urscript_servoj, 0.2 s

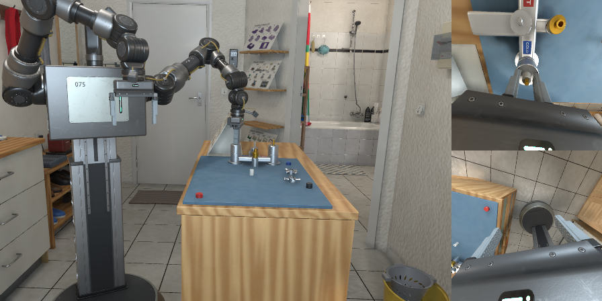R joints 141 -12 -121 91 -44 48 -161, 452 61 1144, 0 0 -100, 0 -100 0, 110. L joints 46 136 -82 127 -52 10 -42, 71 622 977, 0 0 -100, 78 -62 0, 26. Torso joints 735. Base. Camera 1547 -173 1292, -87 44 -21, 44 90 3
servoj([2.4562, -0.2019, -2.1180, 1.5963, -0.7631, 0.8431, -2.8024]) # right
rq_move(0) # right
servoj([0.8009, 2.3743, -1.4325, 2.2220, -0.9118, 0.1726, -0.7271]) # left
rq_move(194) # left
set_torso([0.735])
set_base([0.000, 0.000, 0.0000])

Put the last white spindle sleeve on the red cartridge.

servoj([2.4561, -0.2006, -2.1179, 1.5979, -0.7629, 0.8421, -2.8022]) # right
servoj([0.7823, 2.4021, -1.3883, 2.2304, -0.9247, 0.2093, -0.7201]) # left
rq_move(170) # left
set_base([0.000, 0.000, 0.0002])
